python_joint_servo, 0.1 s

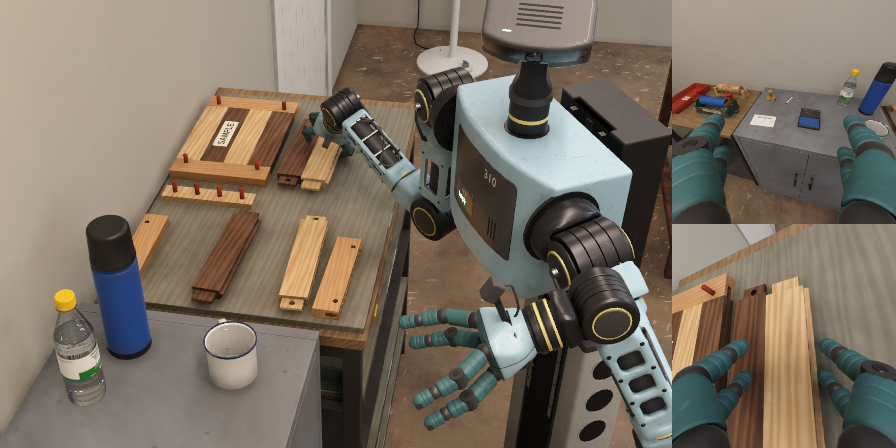R joints -6 1 70 118 -14 -80 151, 142 -675 56, -9 -66 -75, -78 52 -36, 68, tips 19 -42 131, 19 42 131, -19 43 131, -19 -42 131. L joints -11 48 67 141 -92 84 -88, 386 374 407, 90 -24 -38, -27 -96 -4, 112, tips 19 66 131, 19 -66 131, -19 -66 131, -19 66 131. Torso joints 753. Base. Camera 738 1094 1222, -26 -75 -60, -94 33 -1
right.servo_j([-0.105, 0.021, 1.213, 2.058, -0.246, -1.401, 2.634])
right.gripper.move(0.068)
right.move_thumb(0.019, -0.042, 0.131)
right.move_index(0.019, 0.042, 0.131)
right.move_middle(-0.019, 0.043, 0.131)
right.move_ring(-0.019, -0.042, 0.131)
left.servo_j([-0.198, 0.846, 1.173, 2.461, -1.611, 1.474, -1.528])
left.gripper.move(0.112)
left.move_thumb(0.019, 0.066, 0.131)
left.move_index(0.019, -0.066, 0.131)
left.move_middle(-0.019, -0.066, 0.131)
left.move_ring(-0.019, 0.066, 0.131)
torso.move(0.753)
base.move(0.000, 0.000, 0.000)

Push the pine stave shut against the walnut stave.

right.servo_j([-0.107, 0.020, 1.217, 2.071, -0.242, -1.411, 2.630])
right.move_index(0.019, 0.043, 0.131)
right.move_middle(-0.019, 0.042, 0.131)
